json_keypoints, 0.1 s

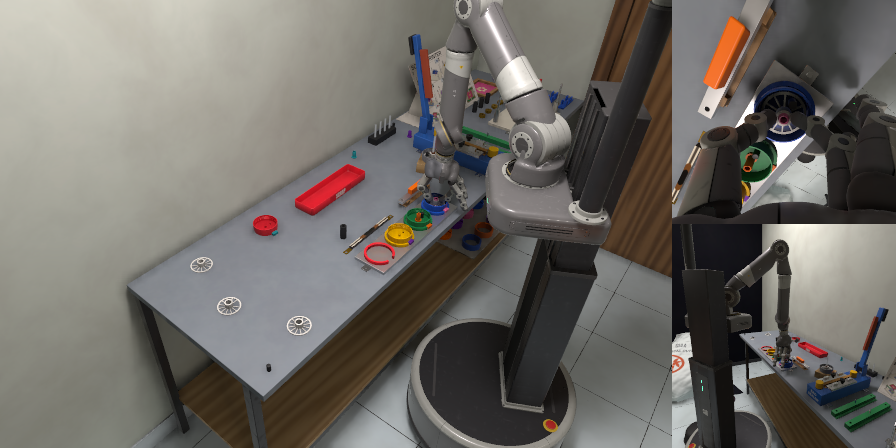R 285 -272 855, 3 -12 -99, -100 -3 -2, 18, tips 0 -22 176, 30 100 174, 0 19 178, -30 99 175. Base. Camera 355 1282 1949, 14 -77 -62, -98 -18 0
{"arm": {"points": [281.2, -257.6, 974.5, 303.6, -271.8, 855.9, 265.5, -272.8, 854.9], "thumb": [0.0, -22.2, 175.5], "index": [30.3, 99.6, 174.4], "middle": [0.0, 19.3, 177.6], "ring": [-30.3, 99.2, 175.0]}, "base": [0.0, 0.0, 0.000]}

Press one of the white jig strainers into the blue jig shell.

{"arm": {"points": [281.4, -257.5, 974.6, 296.3, -271.8, 855.8, 273.0, -272.5, 855.2], "thumb": [0.0, -13.4, 171.9], "index": [30.3, 97.2, 175.8], "middle": [0.0, 4.4, 172.4], "ring": [-30.3, 99.0, 175.1]}}
